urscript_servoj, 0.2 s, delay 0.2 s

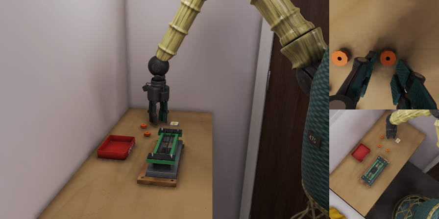R joints 149 22 -19 116 -16 -28 46, 595 -497 908, 1 0 -100, -86 -51 -1, 36. Torso joints 609. Camera 631 663 1364, -5 -94 -34, -100 5 1
servoj([2.5961, 0.3838, -0.3358, 2.0269, -0.2748, -0.4809, 0.7963])
rq_move(172)
set_torso([0.609])

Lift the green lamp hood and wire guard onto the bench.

servoj([2.6355, 0.3642, -0.3383, 2.0347, -0.2603, -0.5155, 0.8015])
rq_move(163)
